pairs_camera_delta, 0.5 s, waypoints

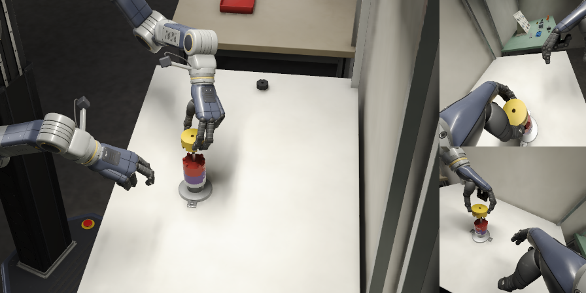R -213 69 1661, 6 49 87, 99 7 -11, 84, tips 15 -2 124, 24 96 125, 7 96 126, -10 40 66, -21 40 59. L -66 -20 1785, -28 81 52, -45 -59 67, 50, tips 15 -10 124, 24 -75 126, 6 -76 125, -10 -43 56, -22 -42 51. Base. Camera 1357, -1 -74 -67

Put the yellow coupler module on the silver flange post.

R: position x=+0 y=+0 z=+0 thumb thumb_x=+0 thumb_y=+0 thumb_z=+0 index index_x=+0 index_y=+0 index_z=+0 middle middle_x=+0 middle_y=+0 middle_z=+0 ring ring_x=+0 ring_y=+0 ring_z=+0 little little_x=+0 little_y=+0 little_z=+0 | L: position x=+1 y=+9 z=+4 rotation rx=-0.4 ry=+1.1 rz=+0.1 grip=-15 thumb thumb_x=+1 thumb_y=-16 thumb_z=-1 index index_x=-1 index_y=+9 index_z=-1 middle middle_x=+0 middle_y=+7 middle_z=-1 ring ring_x=+0 ring_y=+0 ring_z=+0 little little_x=+1 little_y=+1 little_z=+1 | base forward=+0 left=+0 turn_left=+0.0
